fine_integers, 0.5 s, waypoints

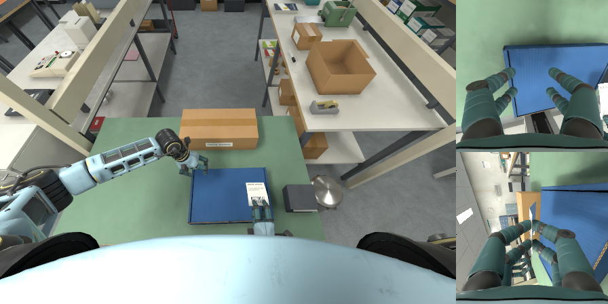R 260 -116 165, 95 1 -30, -30 0 -95, 0, tips 18 -6 130, 19 4 130, -19 4 130, -19 -6 130. L 404 128 152, 0 -25 -97, 2 -97 25, 50, tips 19 33 131, 19 -33 131, -19 -33 131, -19 33 131. Base. Head 0 60. Camera 118 0 803, 50 0 -87, 0 -100 0
25993,-11569,16466,-14398,14180,-10397,0,1848,-608,12975,1857,409,13018,-1857,404,12994,-1857,-611,12983,40426,12762,15165,28842,307,-6,4976,1874,3294,13099,1857,-3302,13071,-1857,-3294,13057,-1857,3281,13097,0,0,0,0,10497

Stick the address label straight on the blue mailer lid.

27948,-469,15746,-14687,14424,-10083,40,1849,1332,11862,1857,-2657,10727,-1857,-2656,10762,-1857,2450,10795,40413,12810,15165,28838,307,-2,4992,1879,3317,13101,1857,-3340,13075,-1857,-3332,13061,-1857,3342,13069,-1,1,1,-19,10488
